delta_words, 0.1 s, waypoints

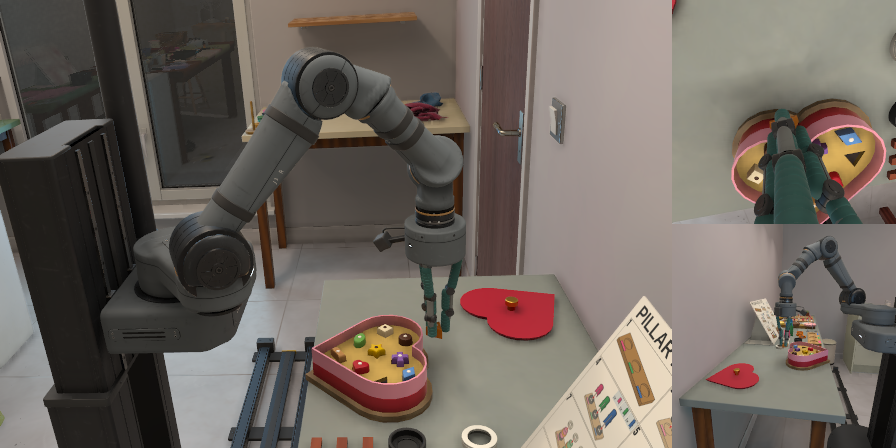R 141 601 973, 1 100 1, 49 0 -87, 17. Base. Camera 696, -2 38 92, 100 6 0

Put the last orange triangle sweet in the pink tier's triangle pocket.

R left 69 up 11 near 61 ccw 3 tipleft 1 close 4 B500500500
